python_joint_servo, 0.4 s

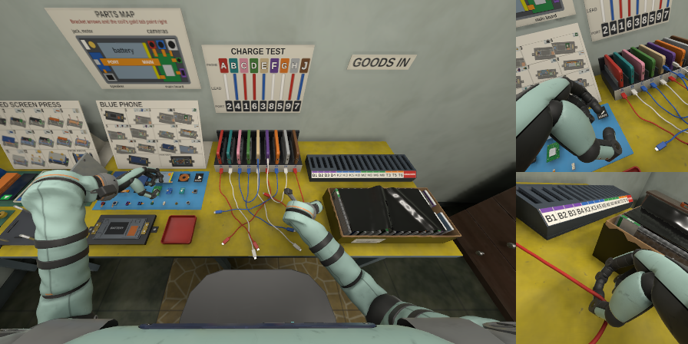R joints 8 13 -34 108 12 -123 160, 405 -193 826, 41 8 -91, 19 -98 0, 0, tips 15 35 91, 19 42 92, 6 37 54. L joints 2 26 23 130 94 -108 61, 379 286 1012, 3 -57 -82, -100 -4 0, 14, tips 14 -21 91, 14 -58 91, 6 -37 62. Torso joints 319. Base. Head 0 49. Camera 99 1 1442, 62 0 -79, 0 -100 0
right.servo_j([0.131, 0.224, -0.591, 1.880, 0.206, -2.146, 2.793])
right.gripper.move(0.000)
right.move_thumb(0.015, 0.035, 0.091)
right.move_index(0.019, 0.042, 0.092)
right.move_middle(0.006, 0.037, 0.054)
left.servo_j([0.036, 0.452, 0.393, 2.263, 1.635, -1.893, 1.057])
left.gripper.move(0.014)
left.move_thumb(0.014, -0.021, 0.091)
left.move_index(0.014, -0.058, 0.091)
left.move_middle(0.006, -0.037, 0.062)
torso.move(0.319)
base.move(0.000, 0.000, 0.000)
head.move(-0.003, 0.850)

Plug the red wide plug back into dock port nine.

right.servo_j([0.065, 0.218, -0.586, 1.935, 0.149, -2.116, 2.747])
right.move_thumb(0.015, 0.041, 0.088)
right.move_index(0.018, 0.037, 0.089)
right.move_middle(0.006, 0.037, 0.055)
left.servo_j([0.038, 0.451, 0.391, 2.259, 1.632, -1.893, 1.056])
left.gripper.move(0.015)
